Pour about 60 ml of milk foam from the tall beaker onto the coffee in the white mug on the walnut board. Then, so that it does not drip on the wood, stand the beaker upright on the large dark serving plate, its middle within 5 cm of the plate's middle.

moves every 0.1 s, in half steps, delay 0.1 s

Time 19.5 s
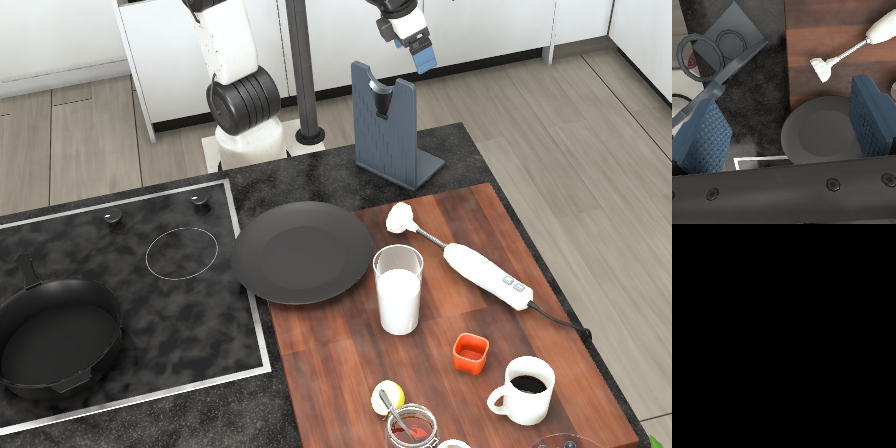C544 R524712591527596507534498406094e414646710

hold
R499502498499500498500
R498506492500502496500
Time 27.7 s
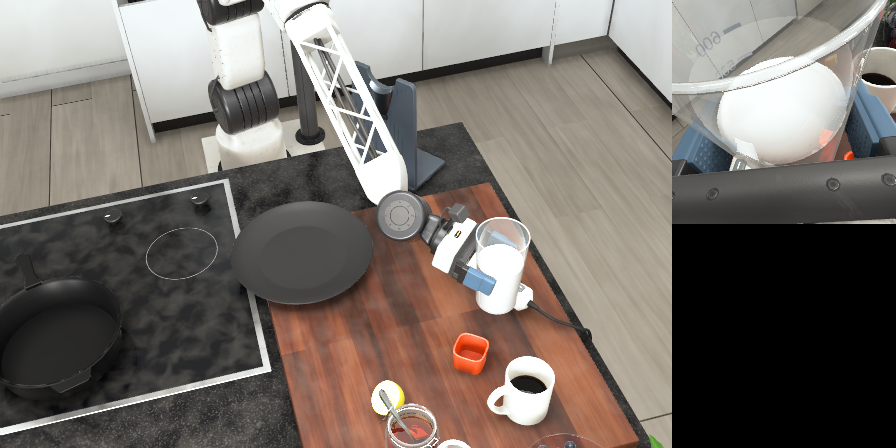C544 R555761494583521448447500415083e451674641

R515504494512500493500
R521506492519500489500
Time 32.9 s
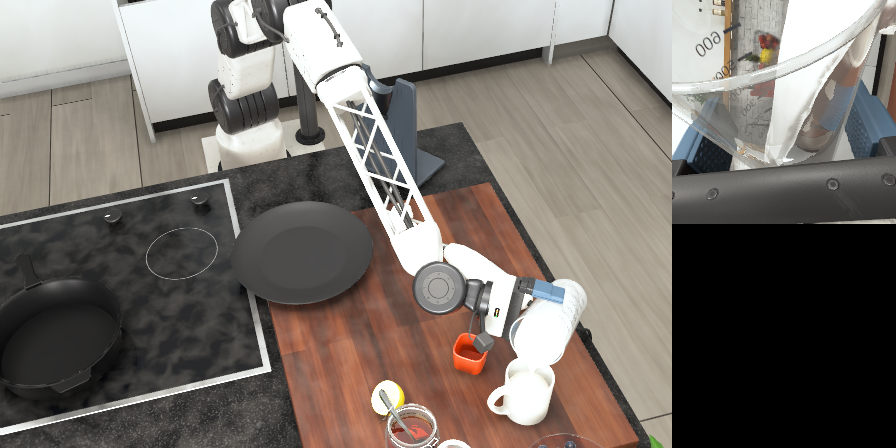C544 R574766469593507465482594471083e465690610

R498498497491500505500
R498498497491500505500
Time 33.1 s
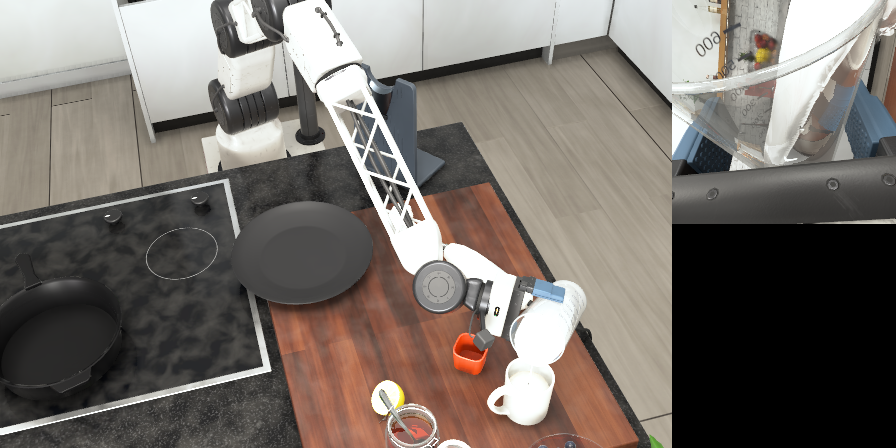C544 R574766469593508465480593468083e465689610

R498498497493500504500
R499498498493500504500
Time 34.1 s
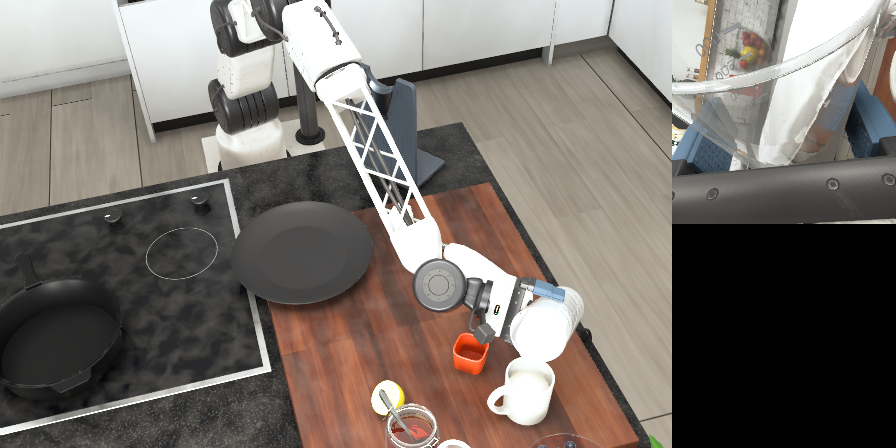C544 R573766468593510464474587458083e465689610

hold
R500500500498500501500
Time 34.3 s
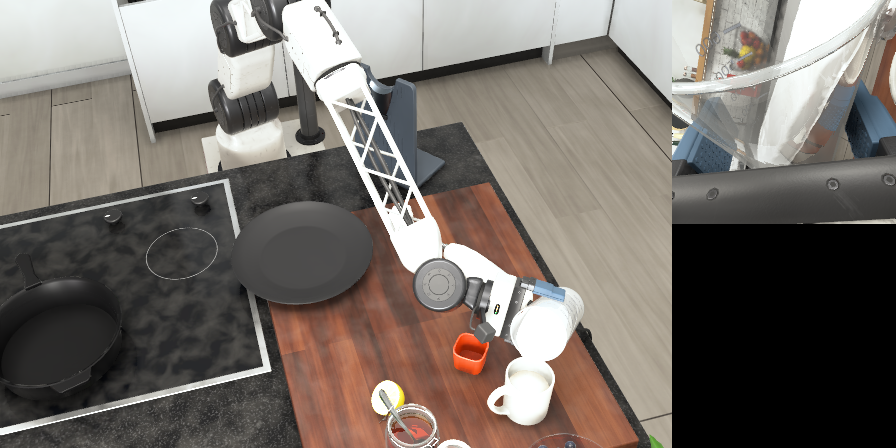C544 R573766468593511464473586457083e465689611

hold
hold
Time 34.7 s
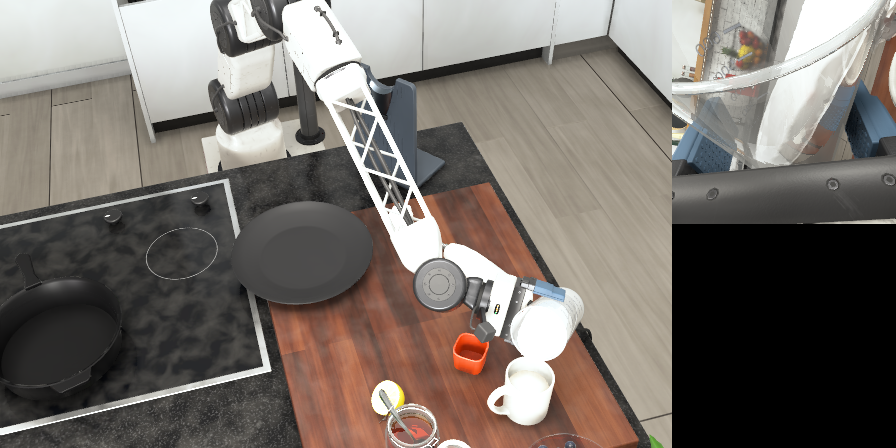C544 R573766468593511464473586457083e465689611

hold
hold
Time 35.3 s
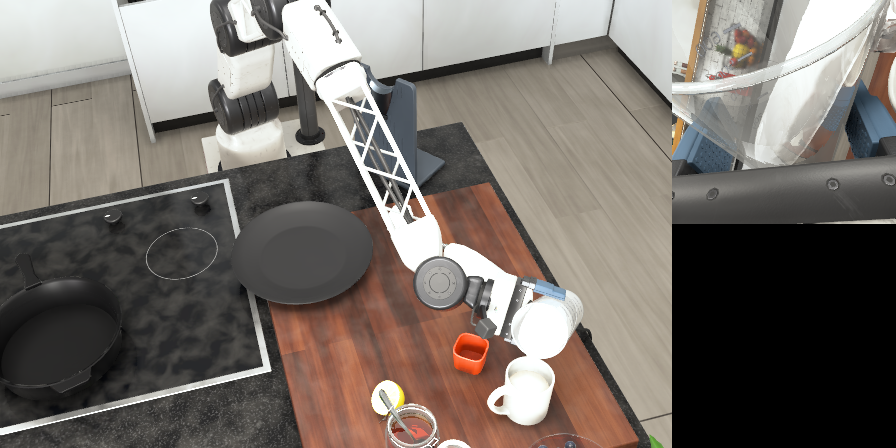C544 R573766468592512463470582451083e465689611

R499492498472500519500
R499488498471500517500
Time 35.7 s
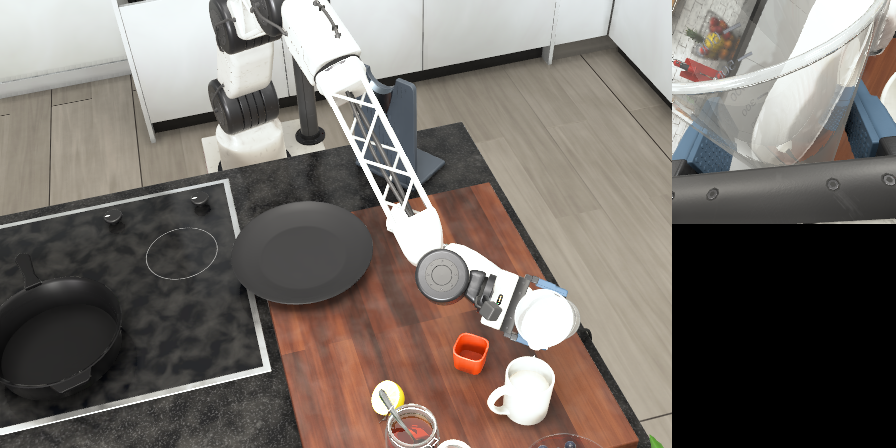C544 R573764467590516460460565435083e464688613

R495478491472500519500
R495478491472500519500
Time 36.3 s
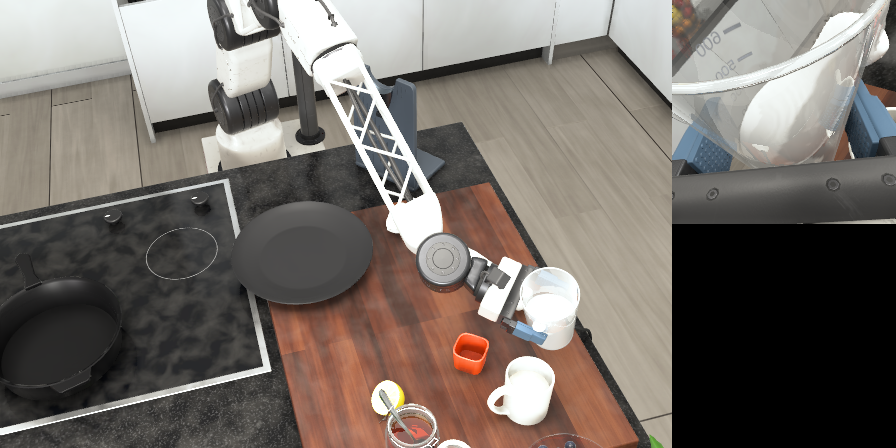C544 R571757465587520454450531419083e463686616

R489494485471500517500
R491496484472500516500
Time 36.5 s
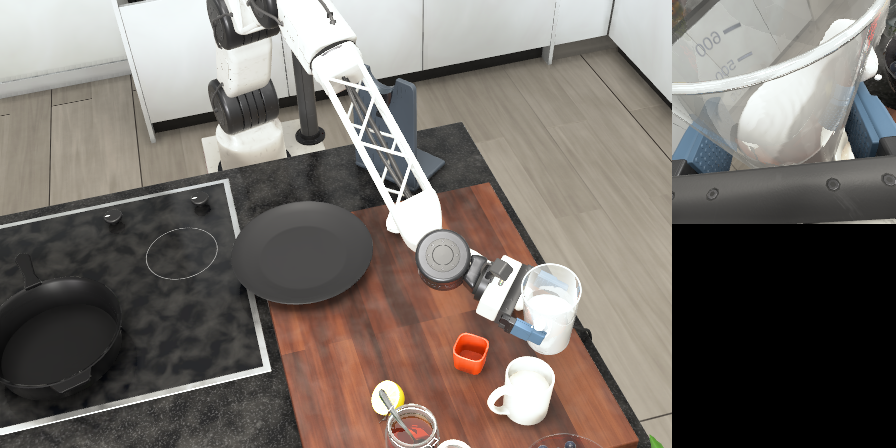C544 R570756463585521452448516416083e462686616

R492500486476502514500
R494502490483502510500
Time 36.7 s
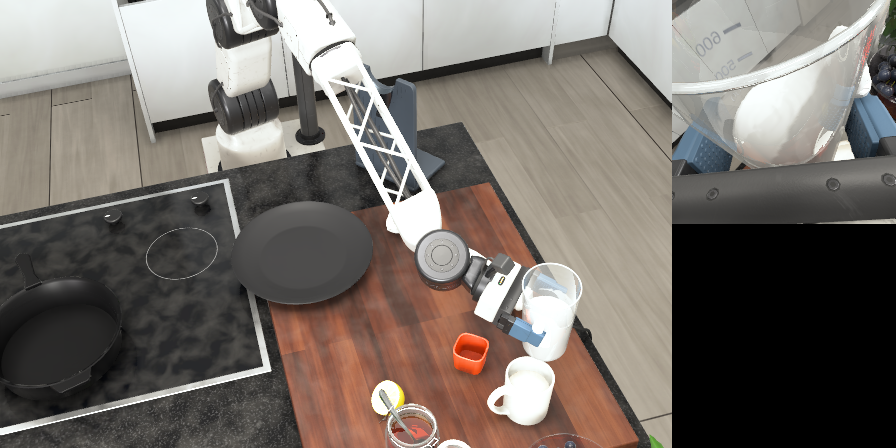C544 R569756461584521450448508415083e462686616

R497500495490500506500
hold
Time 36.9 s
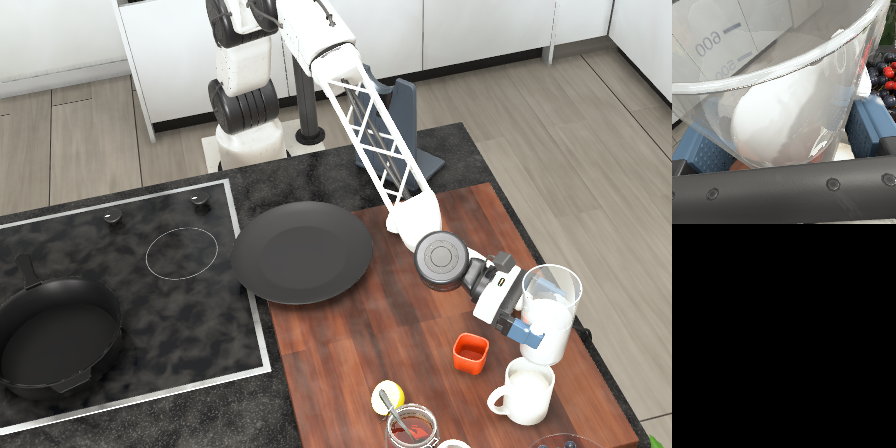C544 R569756461583521449447501415083e462687616

hold
hold
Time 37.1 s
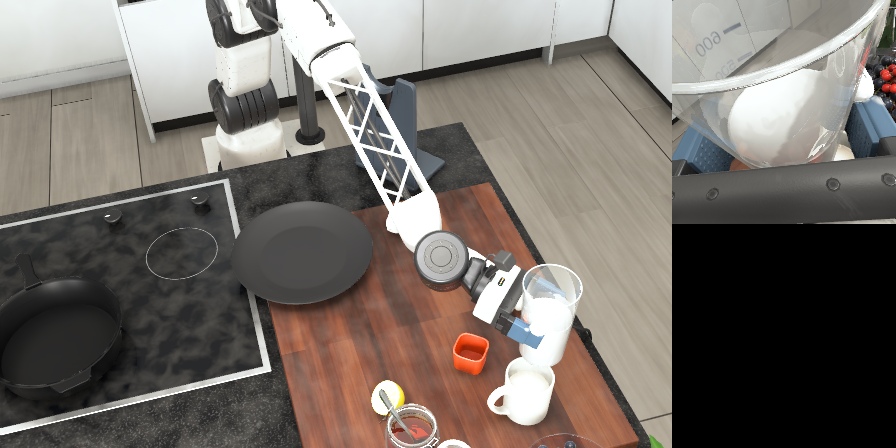C544 R569756460583521449447500415083e462687616

hold
hold
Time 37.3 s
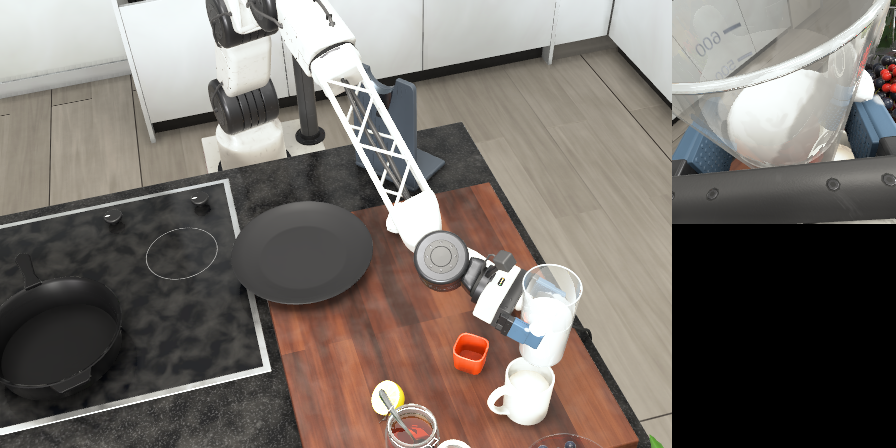C544 R569756460583521449447500415083e462687616

hold
hold
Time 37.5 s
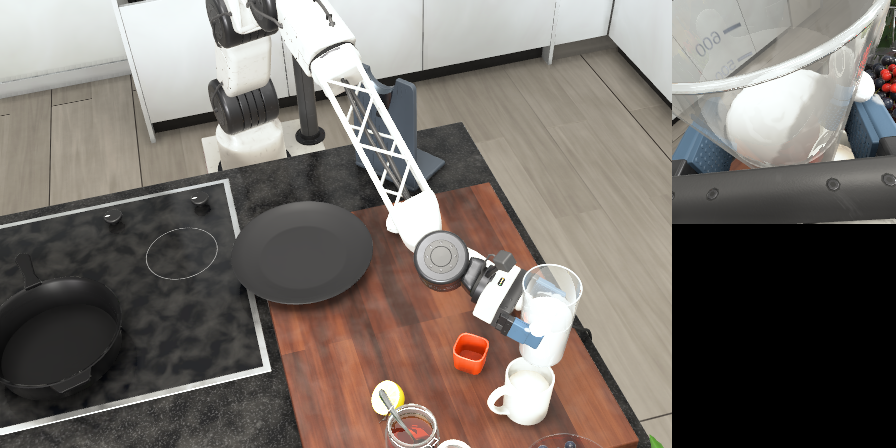C544 R569756460583521449447500415083e462687616

hold
hold
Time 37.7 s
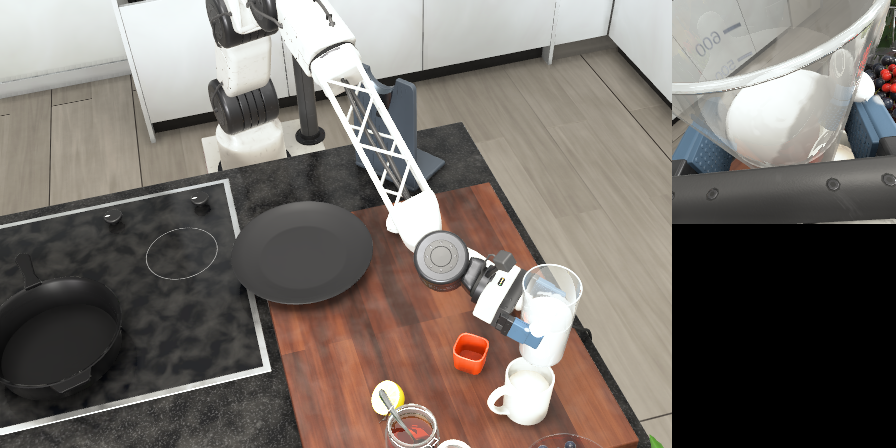C544 R569756460583521449447500415083e462687616

hold
hold
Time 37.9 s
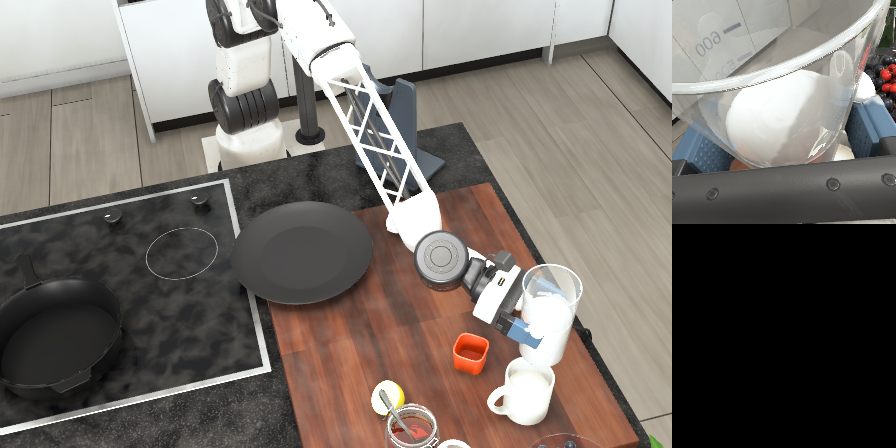C544 R569756460583521449447500415083e462687616

hold
hold
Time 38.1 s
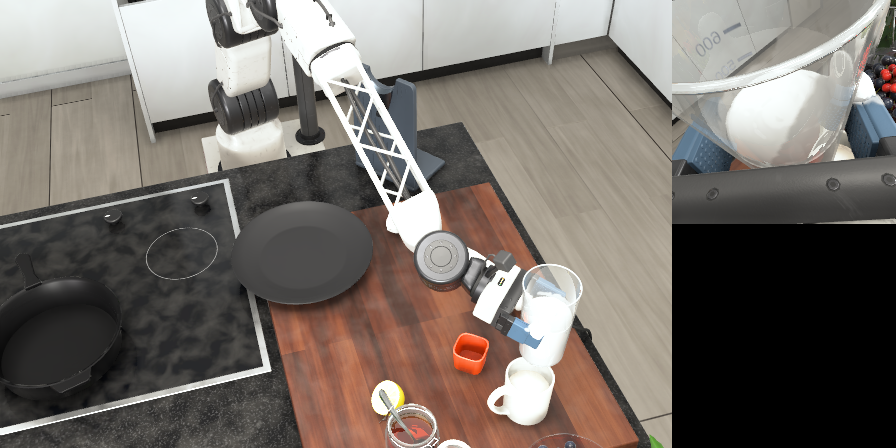C544 R569756460583521449447500415083e462687616

hold
hold
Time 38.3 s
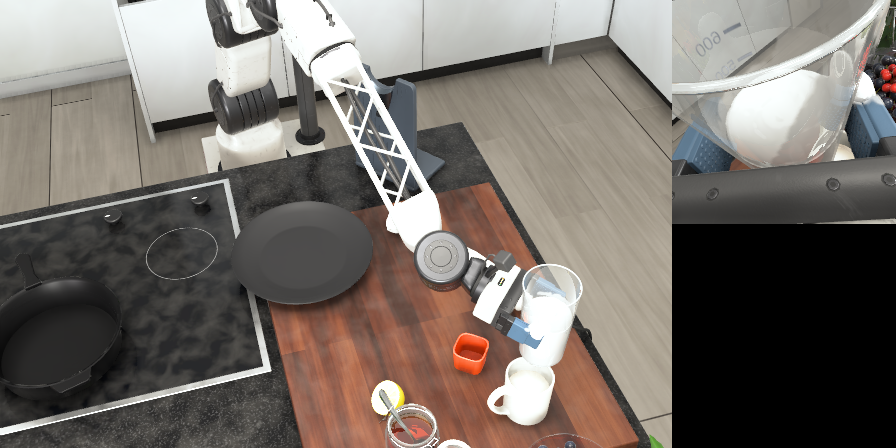C544 R569756460583521449447500415083e462687616

hold
hold
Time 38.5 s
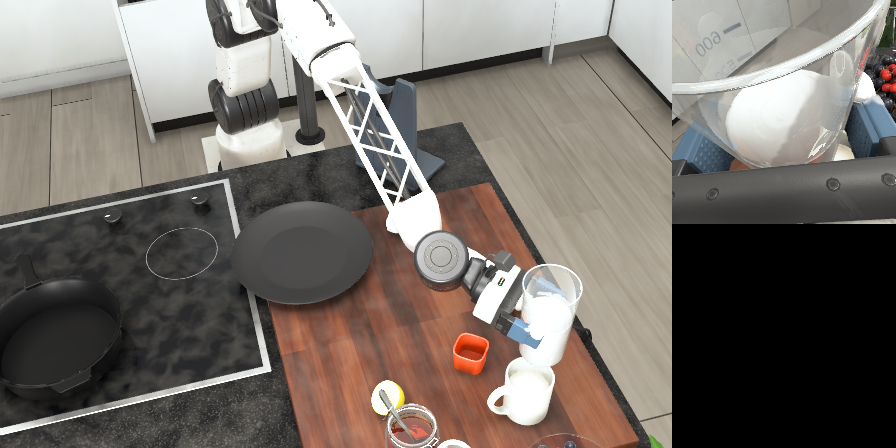C544 R569756460583521449447500415083e462687616

hold
hold
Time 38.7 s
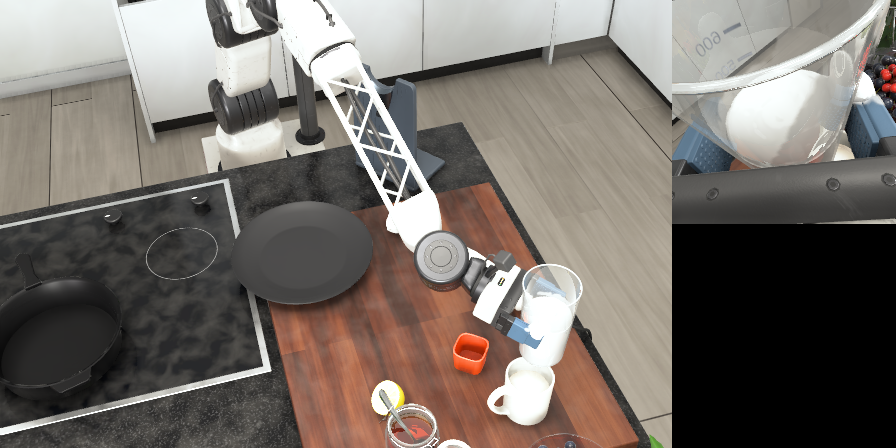C544 R569756460583521449447500415083e462687616

hold
R498498501498500501500
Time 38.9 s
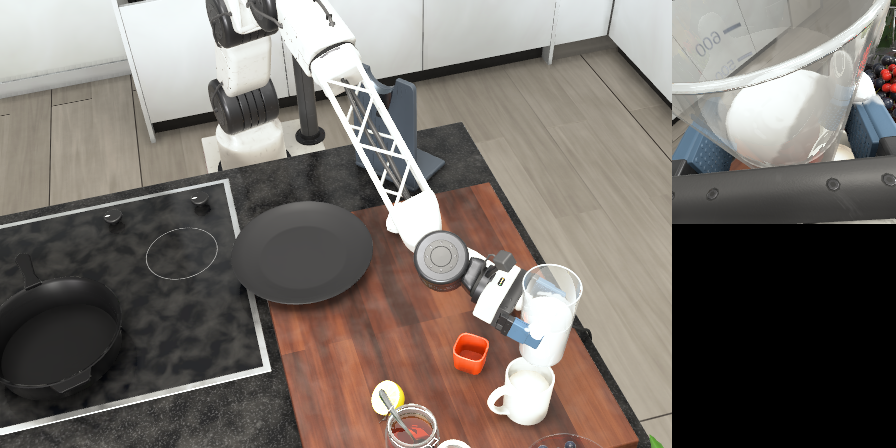C544 R569756460583521449447500415083e462687616

R498498504495500503500
R496496505490500506500
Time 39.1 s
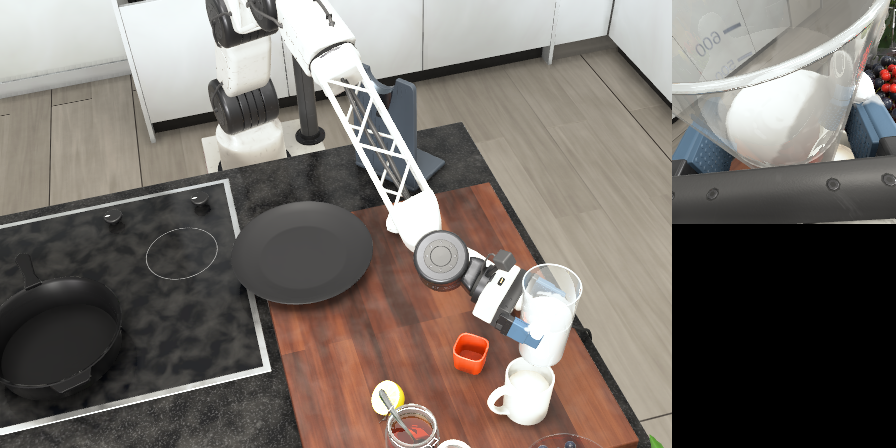C544 R568756461583521448447499415083e462687616

R497496506484500509500
R496494509479500512500
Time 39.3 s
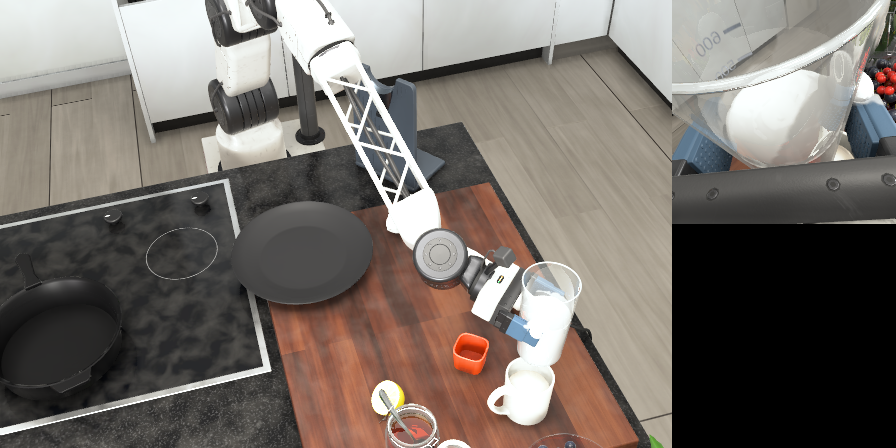C544 R568756461582521447447494415083e462687617

R494492513477500516500
R491490517473500518500
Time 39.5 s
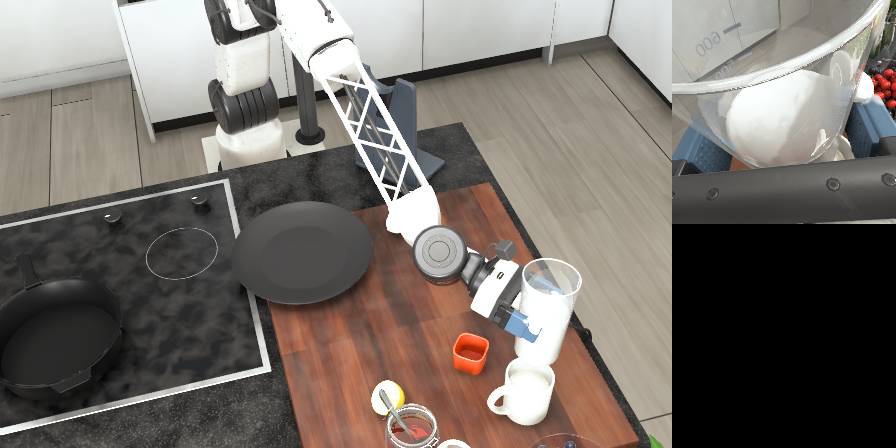C544 R567755462581520446448484416083e461687618

R490490519470500520500
R485492522469500518500
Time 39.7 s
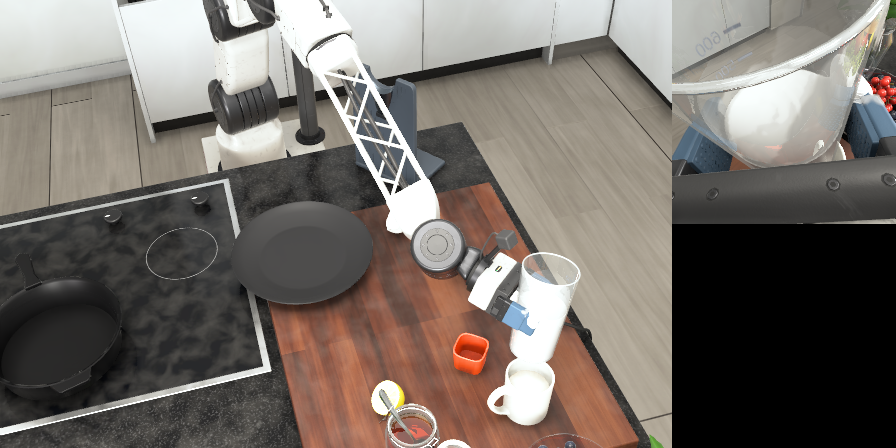C544 R566754464580520444450472418083e460686621

R478490529471502517500
R456494544477504513500
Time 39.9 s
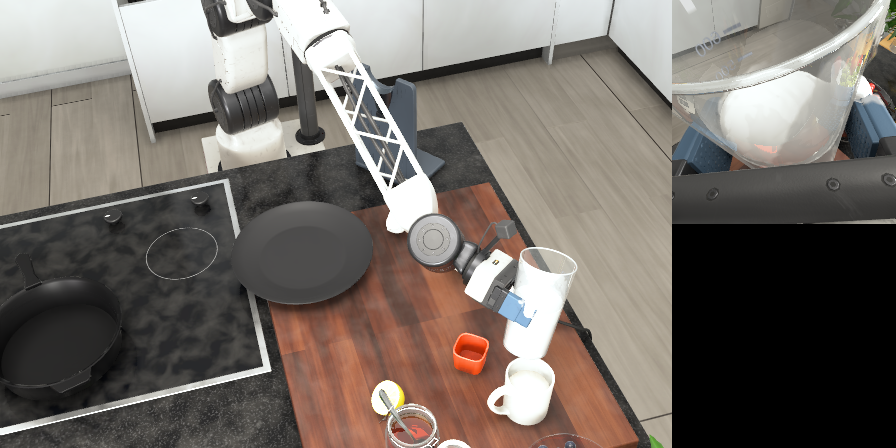C544 R564753467579519441452460422083e459686624

R433498560487504510500
R419502568494506506500
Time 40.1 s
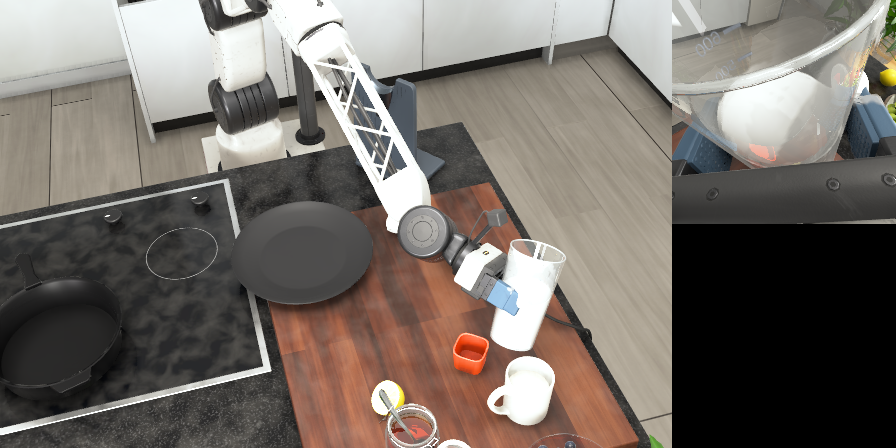C544 R559753472577518438452452427083e456684629

R418502570498506501500
R416504570500506500500
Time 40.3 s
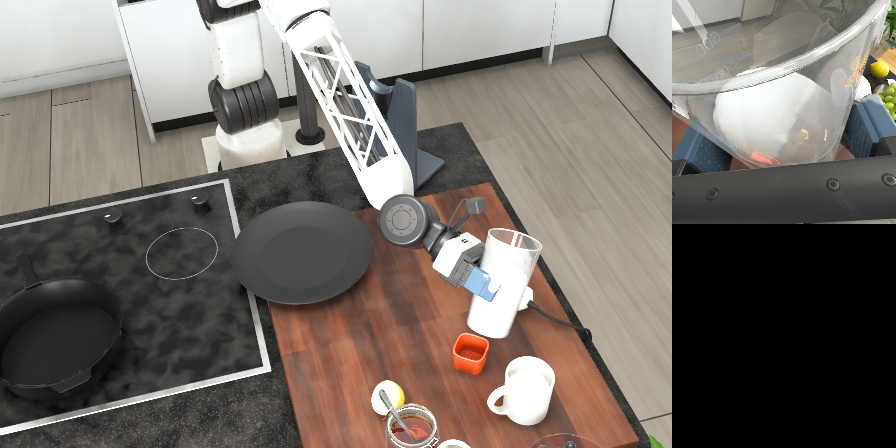C544 R550753479575518436451450428083e451681637

R416504570500506500500
R416504570500506500500
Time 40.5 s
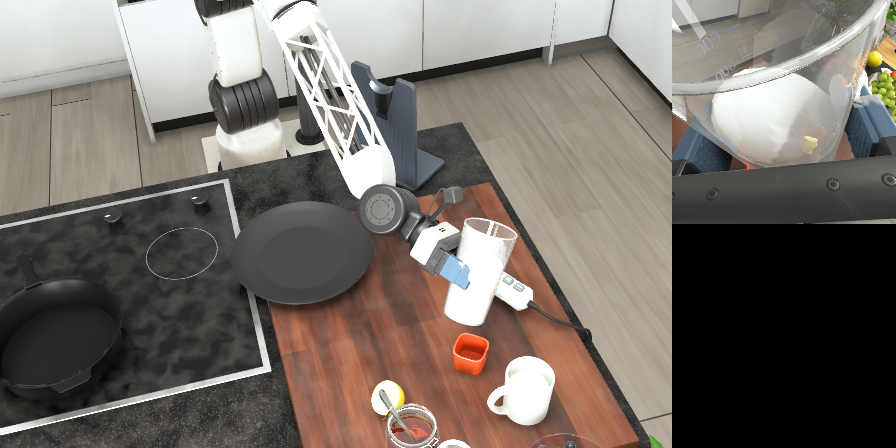C544 R541754487574518435450450430083e446678645

R414504571502506499500
R414504571502506499500
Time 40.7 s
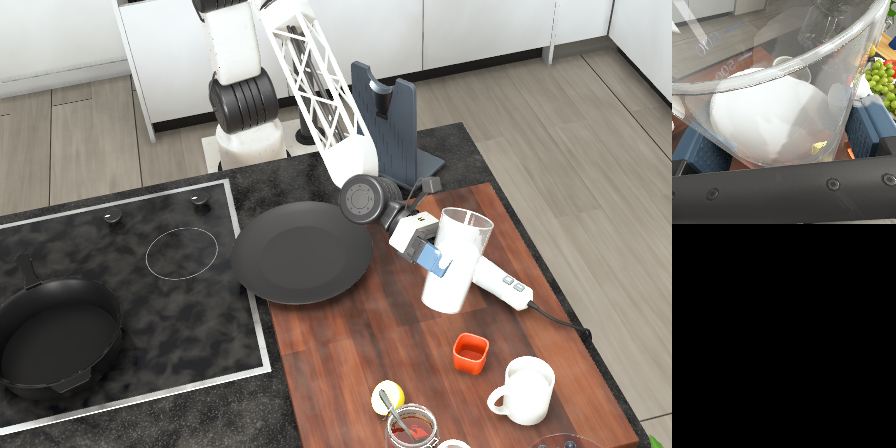C544 R532754494572518433448450431083e441676653

R417504571500506500500
R416504570500506500500
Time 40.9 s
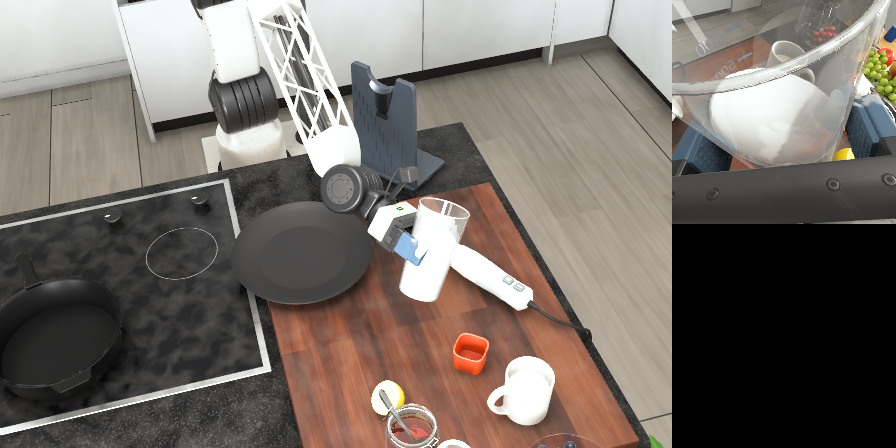C544 R523755502571518431446450432083e436673662

R416504570502508499500
R416504570502508499500
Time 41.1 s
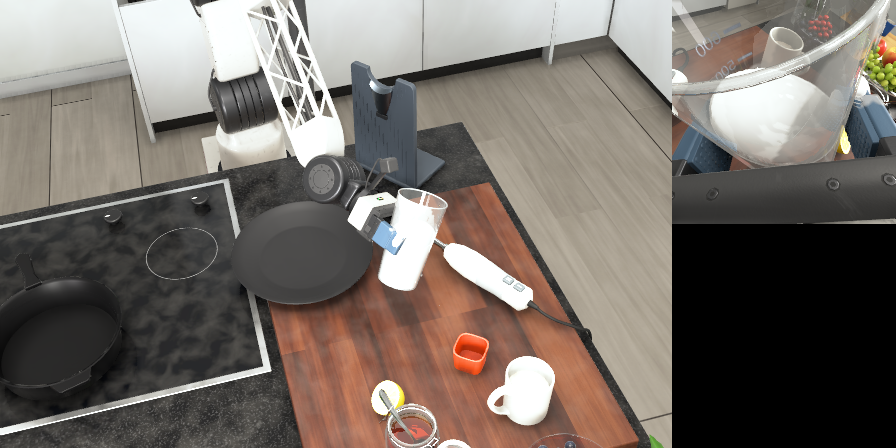C544 R514755509569518430445450433083e431672670

R414504571500506500500
R414502571500506500500
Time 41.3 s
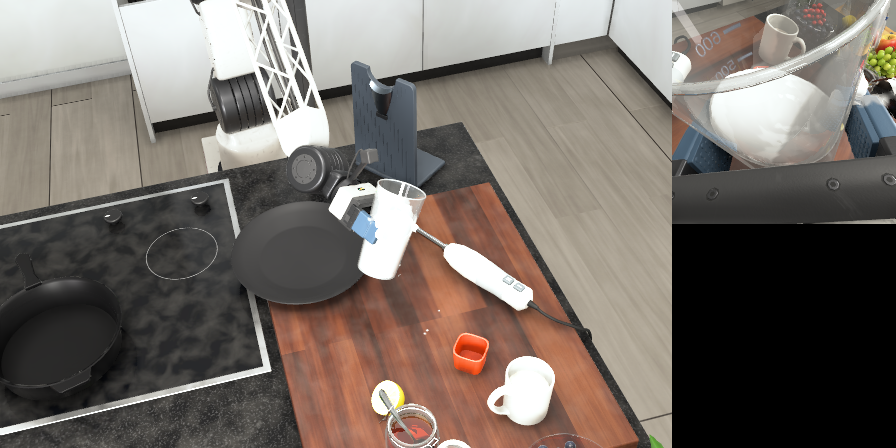C544 R505756517567518428443450435083e427670679

R416502570500506500500
R416504570502506499500
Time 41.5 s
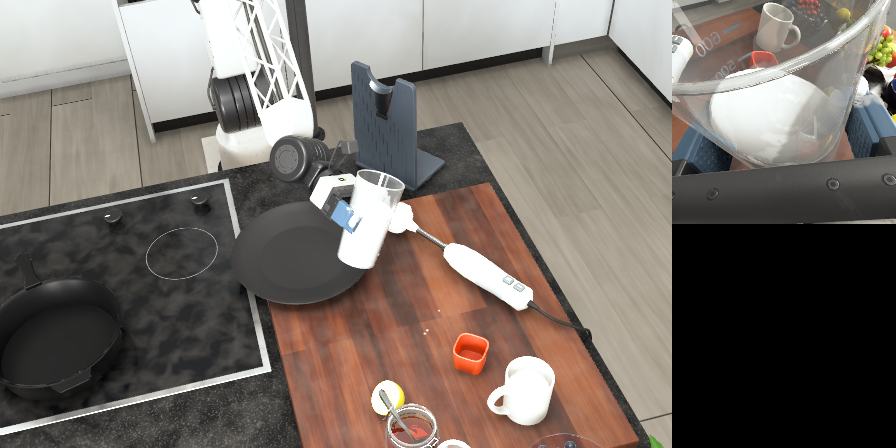C544 R496756524565518426441450436083e423669688

R416508570503506498500
R418518566508506493500
